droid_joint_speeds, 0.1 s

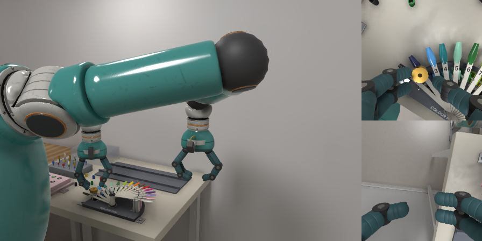R joints 47 104 -53 119 97 -72 -60, 325 -438 127, -2 -1 -100, -1 100 -1, 30, tips 0 -24 130, 12 23 131, -12 23 130. L joints 97 16 -91 92 -92 73 31, 352 -94 56, 0 1 -100, 44 -90 0, 27, tips 0 23 146, 12 -21 147, -12 -21 146. Torso joints 483. Base. Camera -401 -586 474, 94 25 -23, 26 -96 1

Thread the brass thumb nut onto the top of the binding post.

[0.00, 0.00, 0.00, 0.00, 0.00, 0.00, 0.00, 0.76, 0.000, 0.000, 0.000, 0.000, 0.000, 0.000, 0.000, 0.000, 0.000, -0.04, -0.02, -0.03, -0.05, -0.03, -0.03, 0.02, 0.78, 0.000, 0.000, 0.000, 0.000, 0.000, 0.000, 0.000, 0.000, 0.000, 0.000, 0.000, 0.000, 0.00]
